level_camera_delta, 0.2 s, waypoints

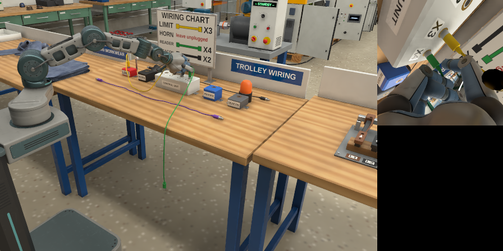R 6 491 1597, 64 50 59, 37 -87 33, 0, tips 0 22 128, 18 0 158, 0 -18 95, -18 0 158. Base. Camera 1468, 0 46 89, 100 0 0

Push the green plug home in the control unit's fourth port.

R500500500t500507493i500500500m500494502r499500500
